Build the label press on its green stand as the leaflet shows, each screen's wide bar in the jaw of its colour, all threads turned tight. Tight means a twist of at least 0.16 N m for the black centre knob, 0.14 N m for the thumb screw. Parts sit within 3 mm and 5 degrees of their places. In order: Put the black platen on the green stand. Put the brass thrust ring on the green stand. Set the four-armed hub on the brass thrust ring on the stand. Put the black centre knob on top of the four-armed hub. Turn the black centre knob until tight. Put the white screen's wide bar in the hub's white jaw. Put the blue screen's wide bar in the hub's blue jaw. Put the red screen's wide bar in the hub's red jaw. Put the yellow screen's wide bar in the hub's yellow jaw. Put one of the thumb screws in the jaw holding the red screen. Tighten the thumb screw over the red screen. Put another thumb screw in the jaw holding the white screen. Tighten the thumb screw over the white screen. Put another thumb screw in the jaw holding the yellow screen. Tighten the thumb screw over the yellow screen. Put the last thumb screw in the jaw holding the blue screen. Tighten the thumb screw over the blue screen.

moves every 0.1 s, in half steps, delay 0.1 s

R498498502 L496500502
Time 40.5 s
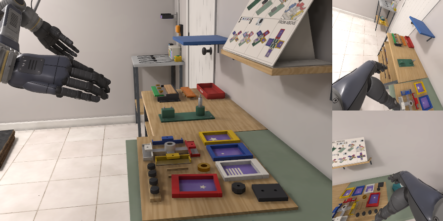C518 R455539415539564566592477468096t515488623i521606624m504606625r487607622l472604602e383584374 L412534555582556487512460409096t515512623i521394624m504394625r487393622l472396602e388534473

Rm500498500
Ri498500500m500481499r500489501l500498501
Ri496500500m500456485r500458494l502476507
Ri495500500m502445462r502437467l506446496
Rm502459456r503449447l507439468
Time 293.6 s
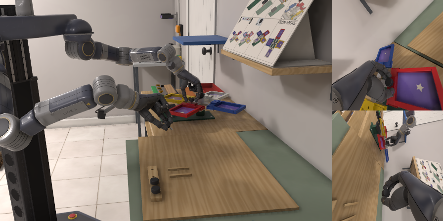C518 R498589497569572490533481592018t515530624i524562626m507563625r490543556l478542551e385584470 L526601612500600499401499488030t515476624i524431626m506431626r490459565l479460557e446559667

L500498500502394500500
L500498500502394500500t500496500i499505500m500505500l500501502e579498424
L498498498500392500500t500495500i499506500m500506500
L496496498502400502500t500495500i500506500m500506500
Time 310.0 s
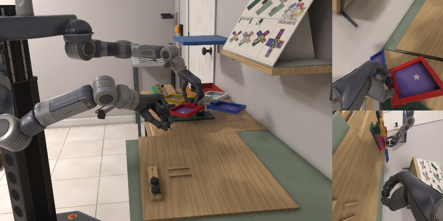C518 R498589497569572490533481592018t516529624i524562626m507563625r490543556l478542551e385584470 L527602612499600500403499525031t515476624i524431625m506431625r490459564l478461558e443549672

Rt501513496 L498498500500412500500
L498498498500402500500r500501501l500500501
L500498498500396500500e573500441
L500498500502394500500t500499500
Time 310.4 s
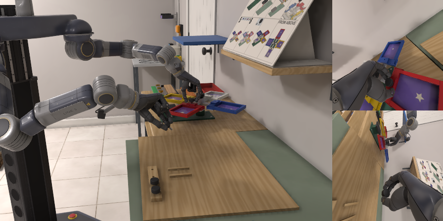C518 R498589497569572490533481592018t515529624i524562626m507563625r490543556l478542551e385584470 L527602612500600499410499457031t515476624i523430625m506431625r490460566l478460559e454549664

L498498500502394500500t500495500i500504500m500504500
L496498498502396500500e568510413
L496498498502422502500t500495500i500504500m500504500
L496498498500464502500t500496500i500504500m500505500
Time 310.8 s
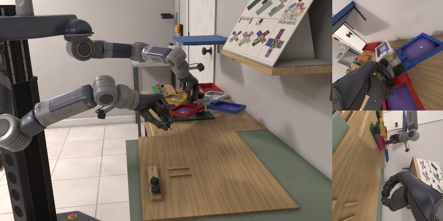C518 R498589497569572490533481592018t515529624i524562626m507563625r490543556l478542551e385584470 L527601612501600500459501409023t515472624i523434625m506434625r490460566l478461559e467551648

L494500501500490502500t500501500i500504500
Lt500501500i500504500m500499500
Lt500491498i500502499m500503499l501500500
Lt502479493i499506497m499508496r500499498l501500498
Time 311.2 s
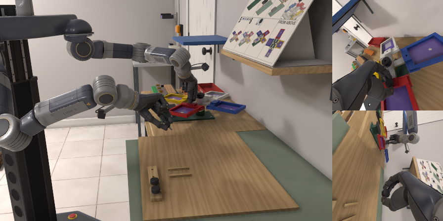C518 R498589497569572490533481592018t515529624i524562626m507563625r490543556l478542551e385584470 L527601612500600500463500407021t515472625i524437625m506435625r490460566l478461559e467551647

Lt503473490i498510496m499512495r500500497
L498498500500528500500t502479493i498509497m499510496r500500497l501500497
L498498502498570500500i499510497m500510496r500500497e464492553
L498498502498596500500r500500497l500500498e444488573
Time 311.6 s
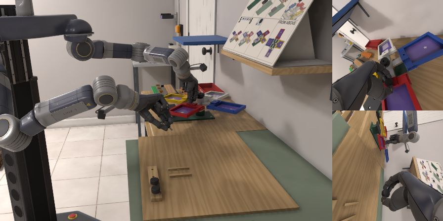C518 R498590497569572490533481592018t515529624i524562626m507563625r490543556l478542551e385584470 L527602611500600500442500418018t516469624i523436625m505437625r490460562l479460556e464551653

L496498502500602498500t501478492i499511497m500510496r500500497l500500498e435490574
L498498500500604498500t501475490i498512496m500512495r500500497l500500498
L498498500498606500500t502472489i498513496m500513495r500500497l500499498e429496561
L498498500498598500500t502471488i498514495m500513494l500499498e439488548
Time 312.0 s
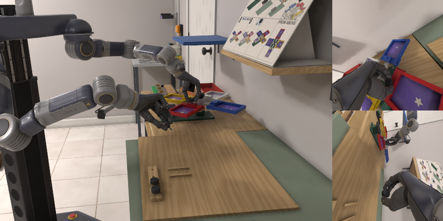C518 R498589497569572490533481592018t515529624i524562626m507563625r490543556l478542551e385584470 L527602612499600500402499482017t516469624i524437625m506437625r491460559l479460554e449549668

L498498500498586498500r499499498l500499498e457482531
L500498498498580498500m499514494l500499498
L500498500500578498500
L500498500500578498500r500498499l500499499
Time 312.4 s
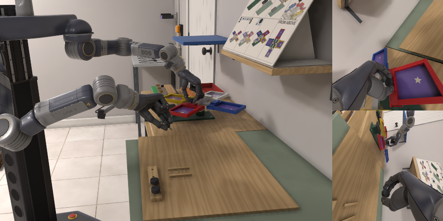C518 R498589497569572490533481592018t515529624i524562626m507563625r490543556l478542551e385584470 L527602612499600500409499542017t516469624i525437625m506437625r490459557l478459551e442548672

L498498500500574498500
L498498498500562500500
L498498498500552500500e520516483
L498498498500550500500
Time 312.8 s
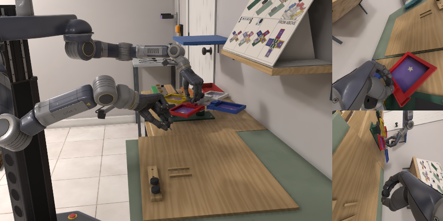C518 R498589497569572490533481592018t515529624i524562626m507563625r490543556l478542551e385584470 L527602612499600500438500579016t518469624i525437625m506438624r490458556l478458551e445554670

L496498498500548500500
L496498497500548498500t497471488m500511495r500499499
L498498496500544498500
L498498496500532500500e526494481
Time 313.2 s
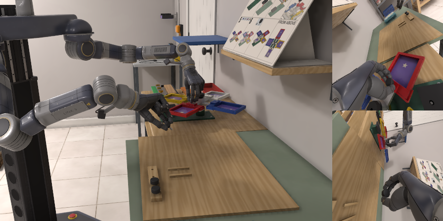C518 R498589497569572490533481592018t515529624i524562626m507563625r490543556l478542551e385584470 L527602612500600500468500595016t521469624i524437625m506439624r490457556l478458551e450556665

L496496497500522500500t494471488
L498498498500500500500
L498498498t492471488m500509496
hold
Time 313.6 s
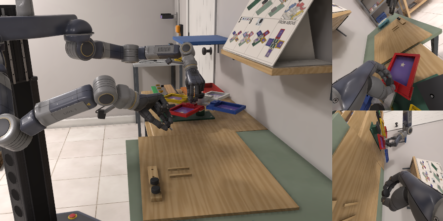C518 R498589497569572490533481592018t515529624i524562626m507563625r490543556l478542551e385584470 L527602612499600499472501596016t521469624i524437625m506440624r490457556l478458551e451555665

hold
hold
L498498498500514498500t491471488
L498498498500524498500
L498498496500518500500
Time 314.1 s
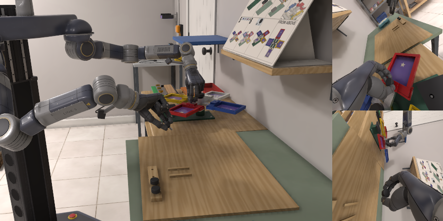C518 R498589497569572490533481592018t515529624i524562626m507563625r490543556l478542551e385584470 L527602612500600499478501598016t521469624i524437625m506439624r490457556l478458551e453555663

L498498496502508500500t490471488
hold
Lt489471488
L498498498500504500500
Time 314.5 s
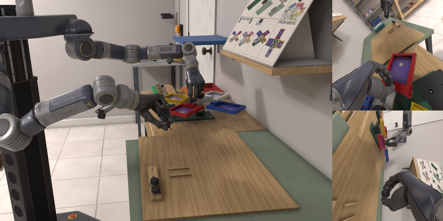C518 R498589497569572490533481592018t515529624i524562626m507563625r490543556l478542551e385584470 L527602612499600499484501599016t520469624i524437625m506439624r490457556l478458551e454555663

L500498498500516500500
L500498496500524500500t489471487
L500498496500518498500
hold
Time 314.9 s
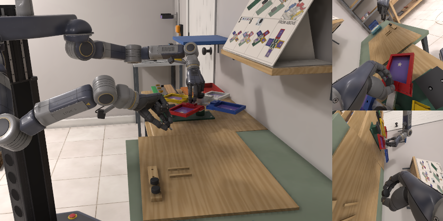C518 R498589497569572490533481592018t515529624i524562626m507563625r490543556l478542551e385584470 L527602612499600499494501600016t520469624i524437625m506439625r490457556l478458551e456555660

L498498498502504500500t487471487
hold
hold
hold
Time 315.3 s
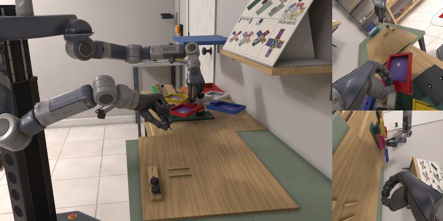C518 R498589497569572490533481592018t515529624i524562626m507563625r490543556l478542551e385584470 L527602612499600499496501600016t519469624i524437625m506439625r490457556l478458551e457555660

L500498498500482498500t487473488i497512496m501509496
L500498498500462498500t488476490i498511497m501508497e473502525
L498498498502454500500t489478491i498510497
L498498498502458500500t490479491i498509497m500508496
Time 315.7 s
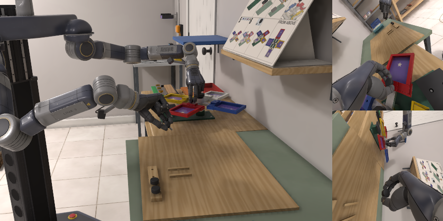C518 R498589497569572490533481592018t515529624i524562626m507563625r490543556l478542551e385584470 L527602612500600499478501597017t516469624i524437625m506437625r490457556l478458551e452555664

L498500498500474500500t492480492m500509496
Lt494481493i498507498
hold
Lt496482493
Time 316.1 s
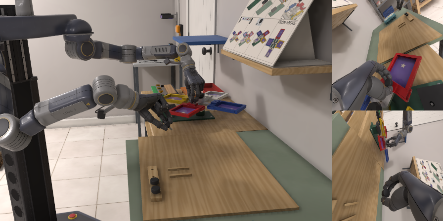C518 R498589497569572490533481592018t515529624i524562626m507563625r490543556l478542551e385584470 L527602612499600499462501592017t512469624i524438625m506436625r490457556l478458551e449556666

hold
L500498500502498500500t497482494i499506498
L504498498502492500500
L509498495500484500500
L515498494500476498500
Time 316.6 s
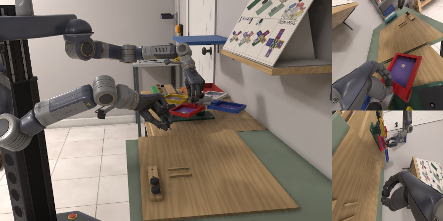C518 R498589497569572490533481592018t515529624i524562626m507563625r490543556l478542551e385584470 L528602611499600499458500591017t513469624i524438625m507436625r490457556l478458551e449556666

Rt500513497 L519498492502470498500e502488502
L521498491502466500500e506484499
L521498493500464500500t498482494e510484497
L523500493500464500500e508484497
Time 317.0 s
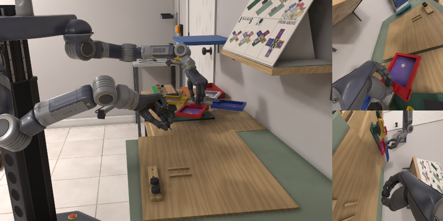C518 R498589497569572490533481592018t514529624i524562625m507563625r490543556l478542551e385584470 L532602609500600499438500578017t513469624i524438625m507436625r490457556l478458551e449553667

L524500495500466500500
Rt503514496 L524498497500466500500
L522498499502464500500t499482494
L522498499502464500500
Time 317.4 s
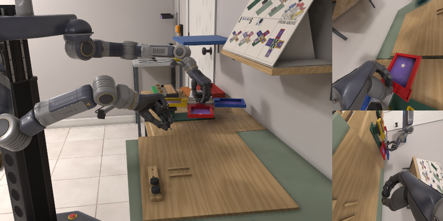C518 R498589497569572490533481592018t514529624i524562625m507563625r490543556l478542551e385584470 L538602608500600499419500559017t513469624i524438625m507436625r490457556l478458551e451550666

L522500501500466498500e517476490
L523500503500466498500e517478488
L523498505500464500500e520484483
L523500507500464500500t500482494i498507498e522486481
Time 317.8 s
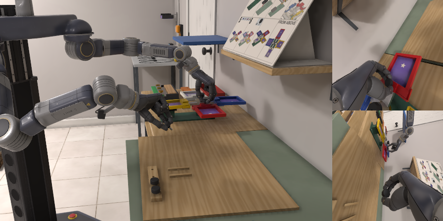C518 R498589497569572490533481592018t515529624i524562625m507563625r490543556l478542551e385583470 L543601609501600499406501535017t513469624i524438625m507436625r490457556l478458551e455545663

L521500509500464500500e522486481
L519498510500464500500e524486479
L520498512500466500500
L520498512502466500500
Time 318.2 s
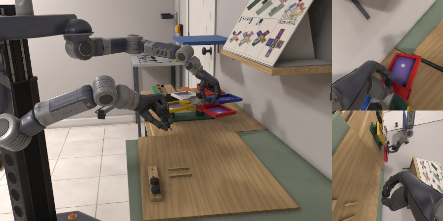C518 R498590497569572490533481592018t515529624i524562625m507563625r490543556l478542551e385584470 L548601611501600499400501509017t513469624i524438625m507436625r490457556l478458551e459542660

L518500514502464500500
L516500514500464500500
L516500516500464500500t501482494
L514500518500466500500e521490475
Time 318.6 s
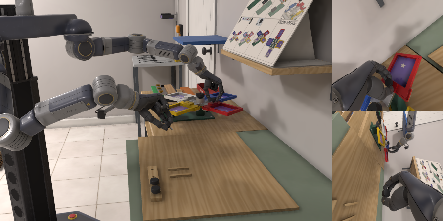C518 R498589497569572490533481592018t515529624i524562625m507563625r490543556l478542551e385584470 L553602614501600500402501482017t514469624i524438625m507436625r490457556l478458551e463541655

L514498518500466500500
L513498521500464500500
L511500521500464500500
L509500521500466500500
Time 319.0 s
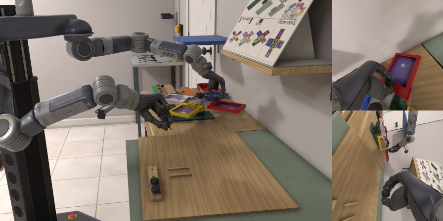C518 R498589497569572490533481592018t515529624i524562625m507563625r490543556l478542551e385584470 L556602618501600500410501456018t514469624i524438625m507436625r490457556l478458551e467540650

Rt503513496i498491497 L507498521500466500500
L507498523500464500500
L505498524500464500500
L503498524500466500500e520496469
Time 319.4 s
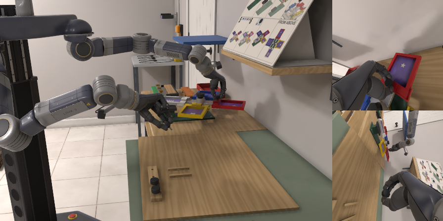C518 R498589497569572490533481592018t515529624i524562625m507563625r490543556l478542551e385584470 L559602623501600499425500434018t514469624i524438625m507436625r490457556l478458551e470541645

L501498524502466500500t502482494
L501498524502466500500
L499500522500468500500
L498498520500472500500
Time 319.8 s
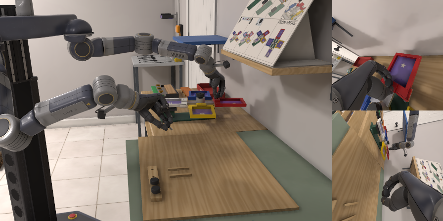C518 R498589497569572490533481592018t515529624i524562625m507563625r490543556l478542551e385584470 L559602629501600500444501417017t514469624i523438625m507436625r490457556l478458551e473541640

L498498514500480500500
L499500508500488500500
L498500502500494500500
L498498500
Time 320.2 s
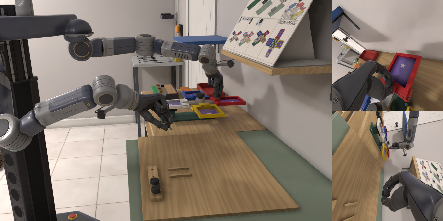C518 R498589497569572490533481592018t515529624i524562625m507563625r490543556l478542551e385584470 L559602631500600500456500410017t514469624i523438625m507436625r490457556l478458551e474541637

hold
Lt503481494
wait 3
Lt503486496i499505498m500507497
Lt501495499i500502499m500502499
Lt500501500i500499500m500499500
Lt500502500i500498500m500498500
Lt500503500i500496500m500497500
Lt500504500i500495500m500496500
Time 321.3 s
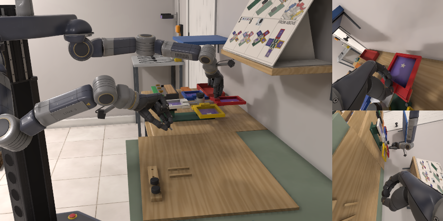C518 R498589497569572490533481592018t515529624i524562625m507563625r490543556l478542551e385584470 L559602631500600500456500410022t514472624i524436625m507434625r490457556l478458551e474541637

Lt501505500i500494501m500495500r500502504l500502504
Ll500501503
Lr500502507l501502506
Li500499500l500500503
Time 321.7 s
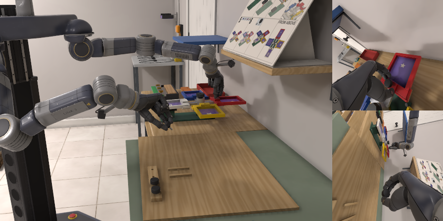C518 R498589497569572490533481592018t515529624i524562625m507563625r490543556l478542551e385584470 L559602631500600500456500410032t515477624i524430625m507429625r490459559l478459554e474541637

Li500499500r500500504l500500503
L498494500r500500502l500500502
L498490500r500500502
L496482498r500500502
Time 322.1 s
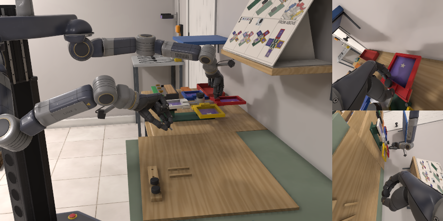C518 R498589497569572490533481592018t515529624i524562625m507563625r490543556l478542551e385584470 L560601631500600500456500410033t515477624i524429625m507429625r490459564l478460558e474541637

L496472498l501500501
L492462497500502498500
L483458492501504494500l500501501e489474522
L470462482503508488500l500501501e479470539
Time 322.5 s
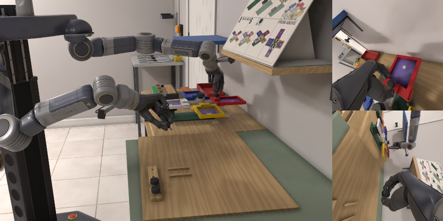C518 R498589497569572490533481592018t515529624i524562625m507563625r490543556l478542551e385584470 L559595631501600500455501411033t515477624i524429625m507429625r490459566l479460559e473537640

L456470473504514483500
L441484465503518477500
L432494456503520473500
L428498452505522473500e465494547
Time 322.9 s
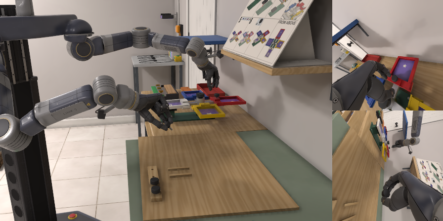C518 R498589497569572490533481592018t515529624i524562625m507563625r490543556l478542551e385584470 L549590625516599502447511416034t515477624i524429625m507429625r490459566l479461560e465533652

L428498452505522473500e470492536
L431498450503522473500e475498529
L437500447503522473500e486504516
L451498446505522475500e498506502
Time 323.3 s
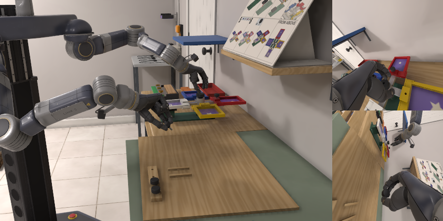C518 R498589497569572490533481592018t515529624i524562625m507563625r490543556l478542551e385584470 L536590614537593501438526426034t515477624i524429625m507429625r490459566l479461560e459532659

L467498444505520475500e509512493
L487498439505520473500e521516477
L504500437505520473500e527516473
L517500442503520477500e525520471
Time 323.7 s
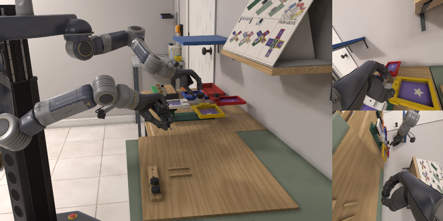C518 R498589497569572490533481592018t515529624i524562625m507563625r490543556l478542551e385584470 L531589601555584497434541438034t515477624i524429625m507429625r490459566l479461560e462535655

L522498449504518479500e521518475
L516498464502512484500e517512478
L509496479501508490500
L503498492
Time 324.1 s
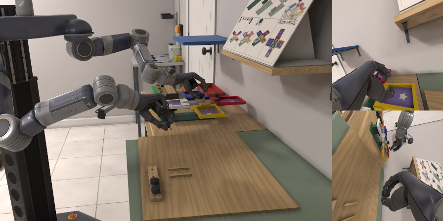C518 R498589497569572490533481592018t515529624i524562625m507563625r490543556l478542551e385584470 L536589591565576492433551446034t515477624i524429625m507429625r490459566l479461560e466537651

L500498498
L498500500500500498500
hold
L496498500
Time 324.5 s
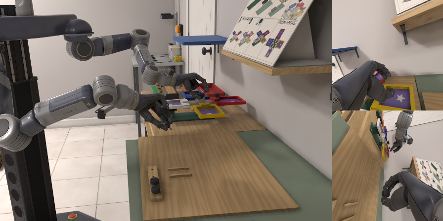C518 R498589497569572490533481592018t515529624i524562625m507563625r490543556l478542551e385584470 L537589591566575491434553447034t515477624i524429625m507429625r490459566l479461560e466538651

B500500501
B501502506
B503507517
B505512530
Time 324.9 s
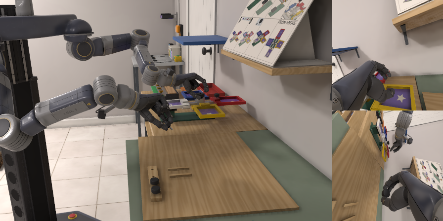C518 R499589499569572491532481593018t515529624i524562625m507563625r490543556l478542551e388584471 L536589593566575492434553446034t515477624i524429625m507429625r490459566l479461560e465538654

B507516541
B508520551
B509523560
B510526567
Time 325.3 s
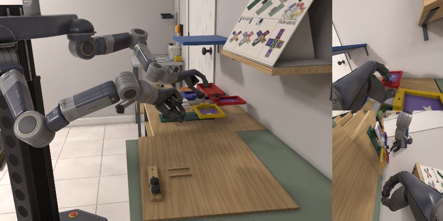C518 R514590523570572500519481596018t515529624i524562625m507563625r490543556l478542551e410584482 L539589622566575502442553438034t515477624i524429625m507429625r490459566l479461560e459538674

B511528573
B512530576
B512530577
B511530576
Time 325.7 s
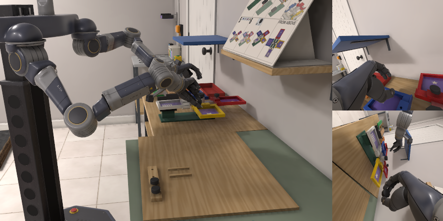C518 R532589567568572515498481598018t515529624i524562625m507563625r490543556l478542551e441584504 L535589669565575516457553426034t515477624i524429625m507429625r490459566l479461560e445538703

B510528574
B510527569
B510524562
B509521554
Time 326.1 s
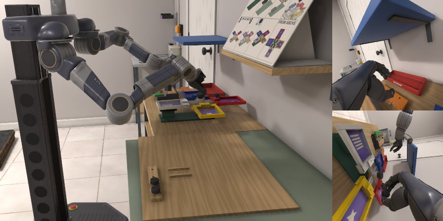C518 R539589613563572530476481595018t515529624i524562625m507563625r490543556l478542551e463584530 L520589713560575529474553419034t515477624i524429625m507429625r490459566l479461560e425538726

B507517544
B505512533
B503508521
B502503510
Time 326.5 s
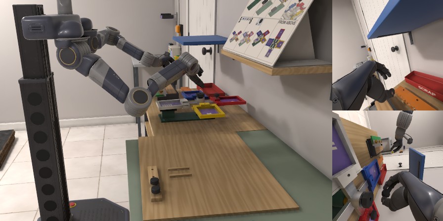C518 R539590640559572537465481592018t515529624i524562625m507563625r490543556l478542551e472584545 L508589736556575536484552416034t515477624i524429625m507429625r490459566l479461560e414538736

hold
hold
hold
hold
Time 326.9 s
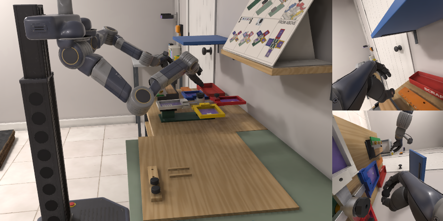C518 R539590640559572538464481591018t515529624i524562625m507563625r490543556l478542551e473584546 L507589737555575537485553416034t515477624i524429625m507429625r490459566l479461560e414538736

hold
hold
hold
hold
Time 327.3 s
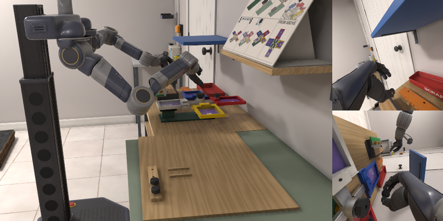C518 R539589641559572538464481591018t515529624i524562625m507563625r490543556l478542551e473584546 L507589737555575537485553416034t515477624i524429625m507429625r490459566l479461560e414538736

R495500495498498502500
R491500491495496507500
R484500488489494511500
R478504483484490516500
